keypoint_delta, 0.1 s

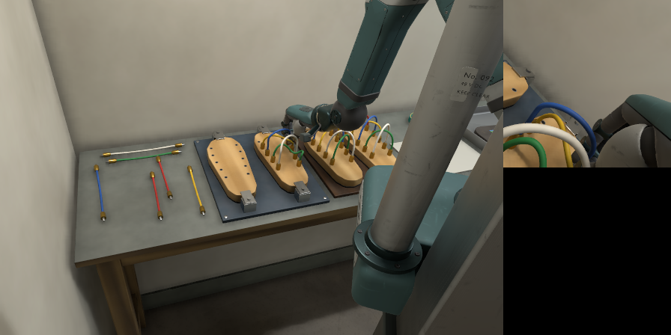R 133 551 849, -16 95 27, -45 -31 84, 0, tips 17 39 125, 21 54 124, 5 49 121. Base. Camera 612, 4 61 79, 100 -6 0

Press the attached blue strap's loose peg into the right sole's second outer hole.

R495501515513504483508505491t499502499i500497499m500500500 B500500500
